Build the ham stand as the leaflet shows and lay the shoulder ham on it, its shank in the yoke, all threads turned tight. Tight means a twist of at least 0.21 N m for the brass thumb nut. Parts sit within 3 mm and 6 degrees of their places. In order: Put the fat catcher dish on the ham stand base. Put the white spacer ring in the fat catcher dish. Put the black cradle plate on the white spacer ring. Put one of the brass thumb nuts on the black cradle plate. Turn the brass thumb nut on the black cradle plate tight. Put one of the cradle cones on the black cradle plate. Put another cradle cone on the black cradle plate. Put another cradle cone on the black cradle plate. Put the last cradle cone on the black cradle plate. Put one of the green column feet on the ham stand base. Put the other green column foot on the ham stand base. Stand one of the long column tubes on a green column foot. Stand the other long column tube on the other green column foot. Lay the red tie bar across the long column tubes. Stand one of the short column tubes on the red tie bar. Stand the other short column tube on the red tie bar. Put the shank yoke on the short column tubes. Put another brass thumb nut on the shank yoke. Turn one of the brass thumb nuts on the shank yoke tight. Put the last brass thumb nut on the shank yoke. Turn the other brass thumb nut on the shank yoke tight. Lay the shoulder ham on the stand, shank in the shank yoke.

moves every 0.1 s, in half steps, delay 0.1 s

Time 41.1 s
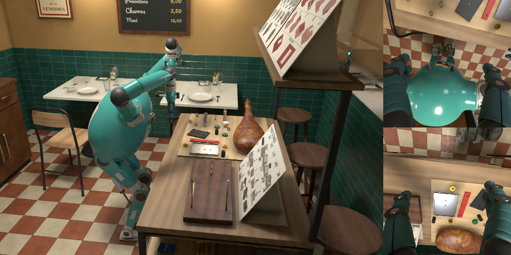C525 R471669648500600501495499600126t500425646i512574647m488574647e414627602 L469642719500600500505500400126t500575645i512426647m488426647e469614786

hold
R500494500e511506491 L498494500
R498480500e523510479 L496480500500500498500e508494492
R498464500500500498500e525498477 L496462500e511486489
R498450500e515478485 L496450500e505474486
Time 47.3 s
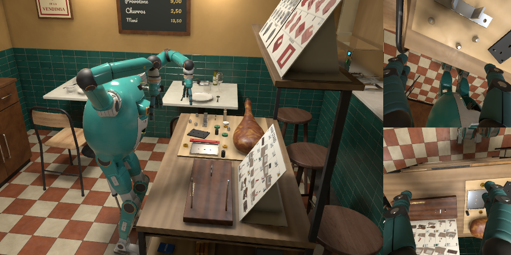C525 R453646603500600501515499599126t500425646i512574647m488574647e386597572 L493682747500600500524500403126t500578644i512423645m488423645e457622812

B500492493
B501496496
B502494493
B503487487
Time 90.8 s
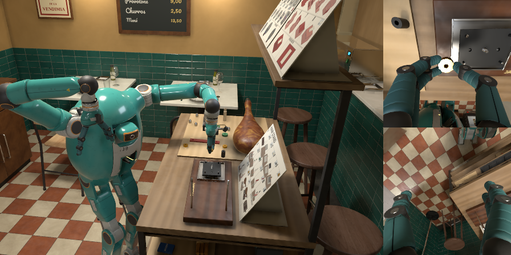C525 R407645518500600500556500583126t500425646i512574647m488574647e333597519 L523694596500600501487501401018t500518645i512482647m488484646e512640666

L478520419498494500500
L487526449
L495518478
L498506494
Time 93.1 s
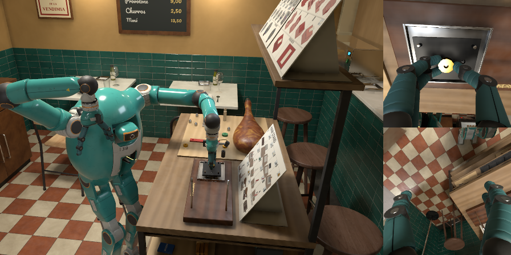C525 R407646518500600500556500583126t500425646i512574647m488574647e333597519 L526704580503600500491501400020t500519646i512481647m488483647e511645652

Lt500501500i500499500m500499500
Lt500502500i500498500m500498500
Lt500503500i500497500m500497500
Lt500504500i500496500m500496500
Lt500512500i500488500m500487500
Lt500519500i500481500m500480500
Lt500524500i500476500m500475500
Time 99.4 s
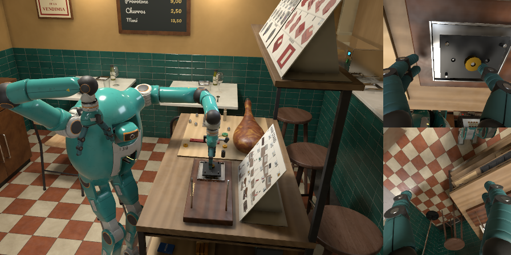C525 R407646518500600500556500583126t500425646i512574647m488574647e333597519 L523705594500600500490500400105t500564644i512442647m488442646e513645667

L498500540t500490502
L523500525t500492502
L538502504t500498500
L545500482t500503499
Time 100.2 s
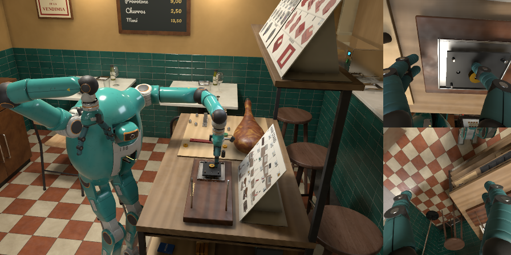C525 R407646518500600500556500583126t500425646i512574647m488574647e333597519 L532705592500600500491500400099t500559646i512442647m488442646e512646663

L458498496t500504499
L455500518t500499500
L458502532t500496501
L476502539t500493501
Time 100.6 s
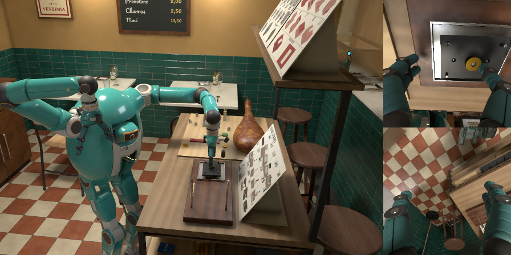C525 R407646518500600500556500583126t500425646i512574647m488574647e333597519 L523705594501600500491500400107t500566644i512442647m488442646e513645667

L498500538t500491502
L523500523t500493501
L540500504
L547500483t500501500
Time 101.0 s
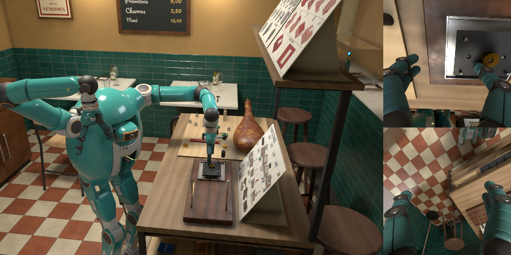C525 R407645519500600500556500583126t500425646i512574647m488574647e333597519 L526705599500600500490500400095t500554646i512442647m488442646e513645671

L544500466
L526500457t500508499
L502500456t500510499
L475500473t500510499
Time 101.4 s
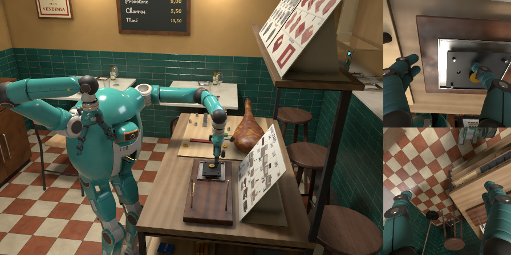C525 R407646518500600500556500583126t500425646i512574647m488574647e333597520 L532705592500600500491500400098t500557646i512442647m488442646e512646663

L460500496
L455500518t500501500
L458500532t500497500
L476500539t500493501e502488540
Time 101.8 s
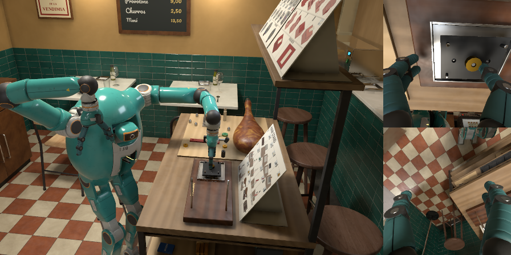C525 R407646518500600500556500583126t500425646i512574647m488574647e333597519 L523705594501600500491500400107t500566644i512442647m488442646e513645667

L498500538t500491501
L523500523t500493501
L540500504t500495500
L547500483t500499500
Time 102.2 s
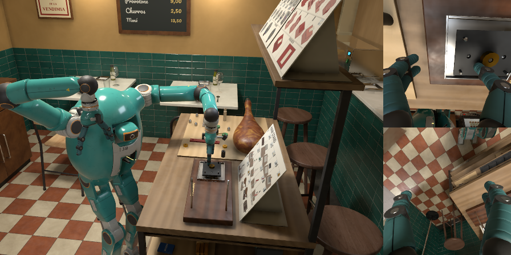C525 R407645519500600500556500583126t500425646i512574647m488574647e333597519 L526705599500600500490500400095t500554646i512442647m488442646e513644671

L546500466t500504500
L526502457t500508500
L502500458t500511499
L475500473t500510499
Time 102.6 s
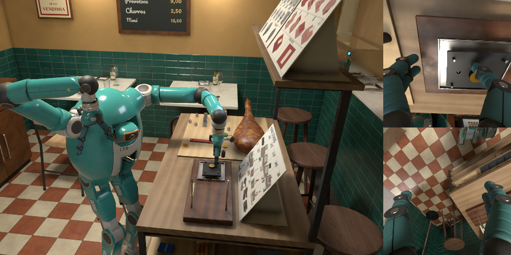C525 R407646518500600500556500583126t500425646i512574647m488574647e333597519 L532705593500600500491500400096t500556646i512442647m488442646e513645663

L458498492t500508499
L453500515t500504499
L456500532
L476500541t500496500
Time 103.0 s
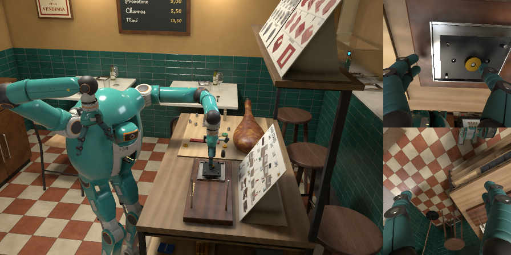C525 R407645518500600500556500583126t500425646i512574647m488574647e333597519 L523705594501600500491500400108t500567644i512442647m488442646e513645667

L498500538t500493501
L523500521t500494501
L542502504t500494501
L553502485t500496501
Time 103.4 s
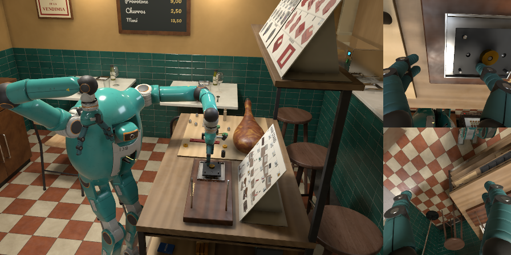C525 R406645519500600500556500583126t500425646i512574647m488574647e333597519 L524704599499600500488500401098t500557645i512442647m488442646e513645671

L560504469
L532504456t500506500
L504500456t500510500
L475496475t500508499
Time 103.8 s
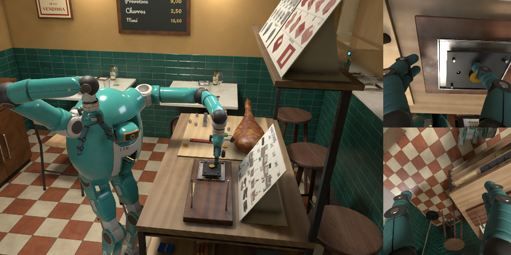C525 R407646518500600500556500583126t500425646i512574647m488574647e333597519 L532705592500600500490500400097t500557646i512442647m488442646e513646663

L462498494t500506499
L472502502t500502499
Lt500498500
Lt500495501
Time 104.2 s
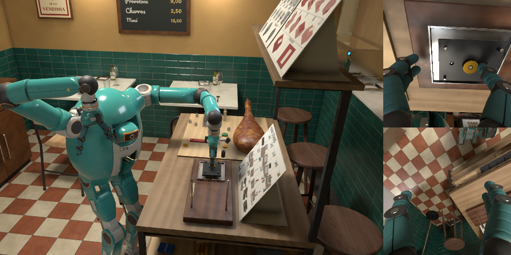C525 R407645518500600500556500583126t500425646i512574647m488574647e333597519 L527705591500600500491500400105t500564645i512442647m488442646e513645663

Lt500495501
L498500504t500494501
L481500515t500493501
L465500522
L470500498t500492501
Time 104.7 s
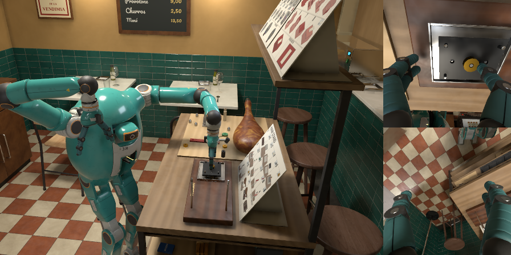C525 R407646518500600500556500583126t500425646i512574647m488574647e333597519 L524705592501600500491500400105t500564645i512442647m488442646e513645666

L490500465t500492501
L526500457t500499500
L553502475t500503500
L550500509
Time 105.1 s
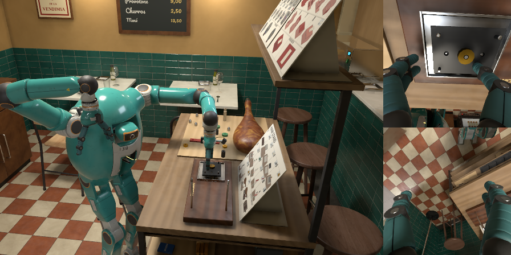C525 R407646518500600500556500583126t500425646i512574647m488574647e333597519 L526705587500600500491500400097t500556646i512442647m488442646e512646659

L526500531
L496498532
L469500518
L455502518
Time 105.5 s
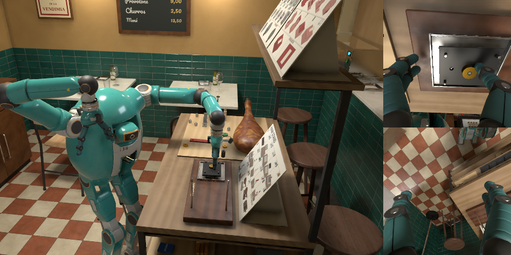C525 R407645518500600500556500583126t500425646i512574647m488574647e333597519 L529705592501600500491500400104t500563645i512442647m488442646e513645664

L453502519t500493501
L466502494t500490502
L490500461t500492501
L526500457t500498500
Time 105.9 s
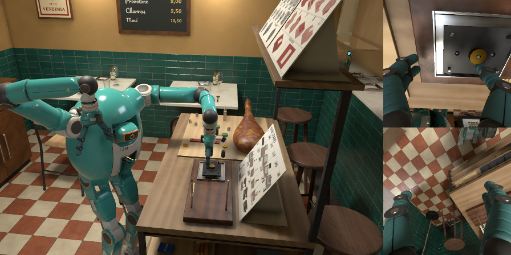C525 R407645519500600500556500583126t500425646i512574647m488574647e333597519 L521705591501600500491500400099t500558646i512442647m488442646e512646663

L553500475t500501500
L548500509t500502500
L526500531t500502500
L496500532
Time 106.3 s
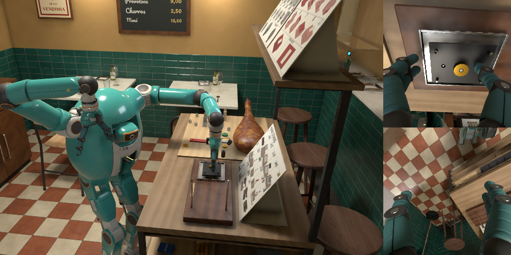C525 R407646518500600500556500583126t500425646i512574647m488574647e333597519 L530705589500600500491500400099t500558646i512442647m488442646e512646661

L471500518
L455500518
L447500517t500493501e501490522
L462500494t500490502
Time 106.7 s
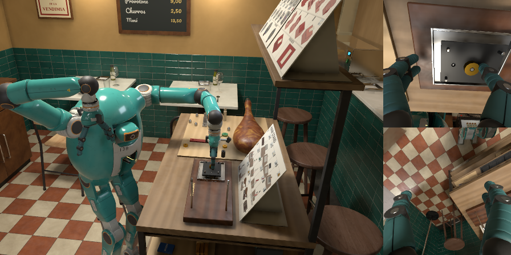C525 R407646518500600501556500583126t500425646i512574647m488574647e333597519 L525705593501600500492500400108t500567644i512442647m488442646e513645666

L488500463t500491501
L526502457t500498500
L553500475t500501500
L548498507
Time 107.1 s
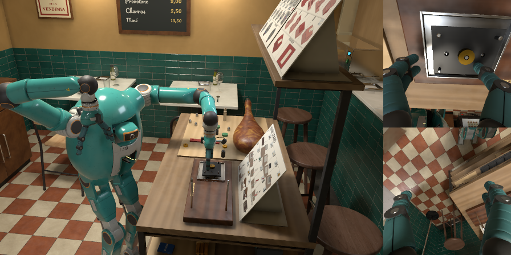C525 R407646518500600500556500583126t500425646i512574647m488574647e333597519 L526705587500600500491500400098t500557646i512442647m488442646e512645659

L524498531
L496500532t500501500
L471500518
L455502518
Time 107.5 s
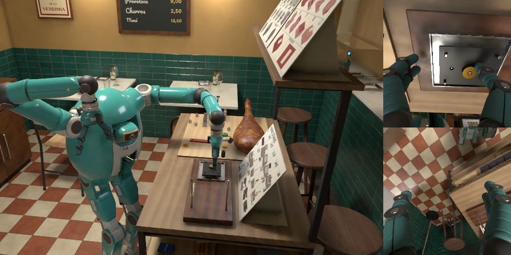C525 R407645518500600500556500583126t500425646i512574647m488574647e333597519 L530705592501600500492500400104t500563645i512442647m488442646e513645664

L449502519t500494501
L466502494t500491501
L490500463t500492501
L524500457t500498500
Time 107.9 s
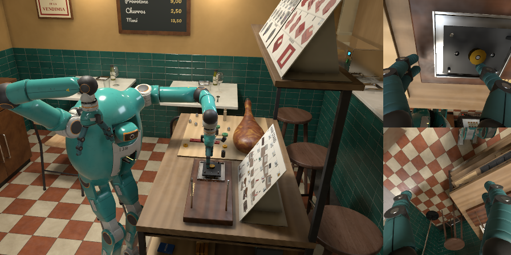C525 R407645519500600500556500583126t500425646i512574647m488574647e333597519 L522705591501600500491500400100t500559645i512442647m488442646e512645663

L553500475t500501500
L548500507
L524500531
L496500532
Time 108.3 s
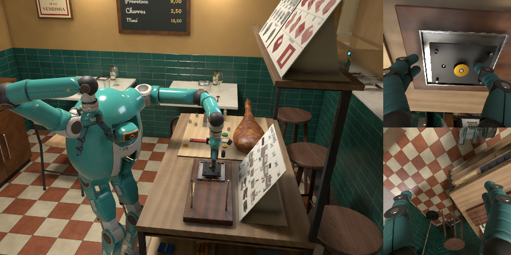C525 R407646518500600500556500583126t500425646i512574647m488574647e333597519 L530705589500600500491500400099t500558645i512442647m488442646e512646661

L475500519
L473500509
Lt500494501
L488502505t500492502
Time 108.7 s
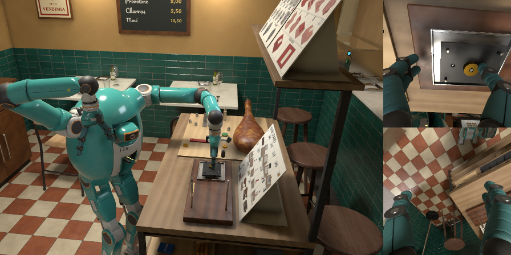C525 R407646518500600501556500583126t500425646i512574647m488574647e333597519 L528705592501600499492500400106t500565644i512442647m488442646e513645665

Lt500491502
L500504500t500493502i500504500m500505501
L499504480t500495501i500512500m500513500
L496502460t500496501
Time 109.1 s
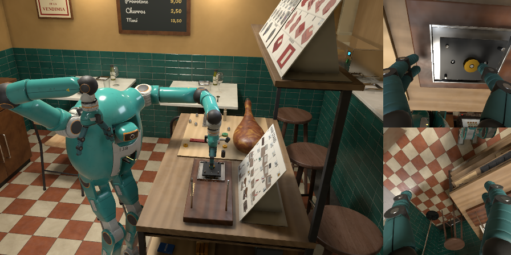C525 R407646518500600500556500583126t500425646i512574647m488574647e333597519 L527704591500600499491499400102t500563645i512444647m488445647e512645663

L497502444t500499500i500512500m500512500
L499502444i500512500m500512500
L498502466i500512500m500512500
L499502490i500512500m500512500
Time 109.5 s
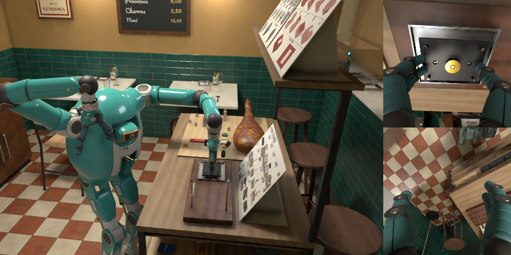C525 R407646518500600500556500583126t500425646i512574647m488574647e333597519 L526705580500600500491500400084t500561645i512459647m488460647e511646652

Li500512500m500512500
Li500512500m500512500
Li500512500m500512500
Li500512500m500512500
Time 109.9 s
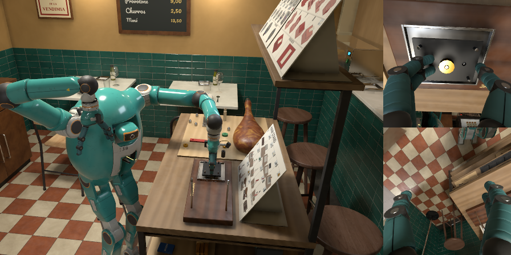C525 R407645518500600500556500583126t500425646i512574647m488574647e333597519 L526705580500600500491500400070t500561645i512473647m488474647e511646652

Li500512500m500512500
Lt500487500i500502499m500502499
Lt500474499i500508496m500508496
L500500498t500464496i500515492m500516492
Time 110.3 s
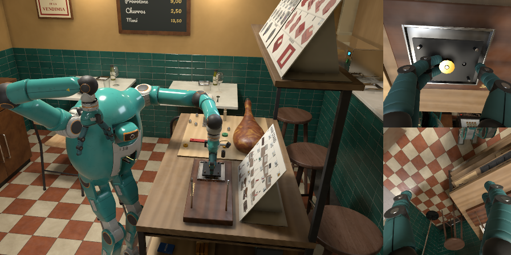C525 R407645518500600500556500583126t500425646i512574647m488574647e333597519 L526705580500600500491500400054t500554646i512483646m488483647e511646652

Lt500464493i500520491m500522490
Lm500519491
Lt500480493i500524492m500527490
Lt500481493i500524491m500528489
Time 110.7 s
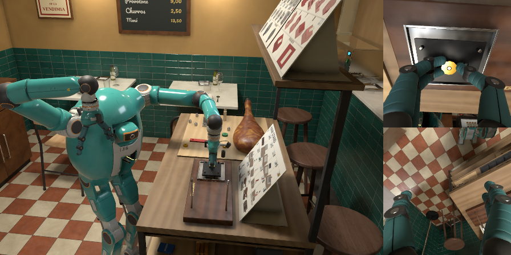C525 R407645519500600500556500583126t500425646i512574647m488574647e333597519 L527706581500600501491501400017t500524642i512491643m488489644e511647653

Lt500481493
L499498490498520500500t500480492i500523489
L499498488498554500500
L497498488498576500500
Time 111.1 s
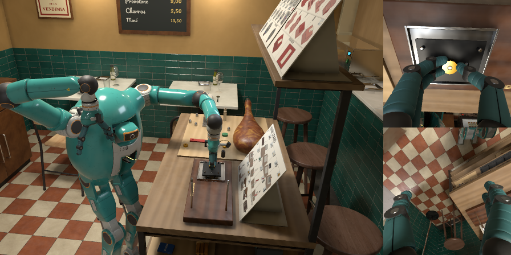C525 R407645519500600500556500583126t500425646i512574647m488574647e333597519 L527705582500600501480501402015t500524643i512493645m488491646e511646653

L495498488498582500500
L495498488496582500500
L493498488496584502500
L493498488498564502500i500524487
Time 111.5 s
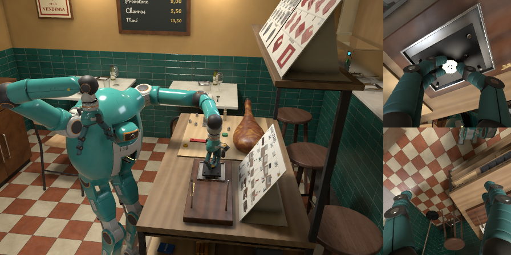C525 R407645519500600500556500583126t500425646i512574647m488574647e333597519 L527705581501600501430501429015t500524643i512492646m488492646e511647653

L491498487498532502500
hold
Li500526486m500523488
Lt500480493i500525487m500522489
